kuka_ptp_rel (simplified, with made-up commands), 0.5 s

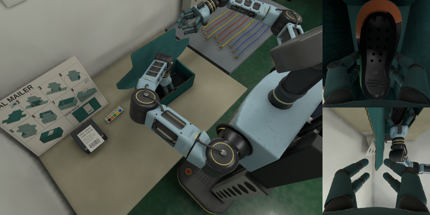R joints 75 61 -68 88 -40 57 25, 566 -163 1114, 25 90 -35, -97 26 -2, 32, tips 19 -24 131, 19 24 131, -19 24 131, -19 -24 131. L joints 91 13 -110 77 -84 71 59, 503 28 855, 0 0 -100, 100 -6 0, 64, tips 19 40 130, 19 -40 131, -19 -42 131, -19 37 131. Torso joints 691. Base. Camera 87 436 1722, 35 -33 -88, -70 -72 -1

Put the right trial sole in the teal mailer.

R: PTP_REL {A1 0.01, A2 -0.04, A3 0.00, A4 -0.06, A5 -0.01, A6 0.02, A7 0.00}
R: GRIP(32.0)
L: PTP_REL {A1 0.00, A2 -0.02, A3 -0.01, A4 -0.05, A5 0.03, A6 0.00, A7 -0.04}
L: GRIP(72.9)
L: SET_thumb({thumb_x 0.1, thumb_y 19.9, thumb_z 1.5})
L: SET_index({index_x 0.0, index_y -28.0, index_z 3.4})
L: SET_middle({middle_x 0.0, middle_y -27.9, middle_z 2.8})
L: SET_ring({ring_x 0.0, ring_y 27.9, ring_z 4.0})
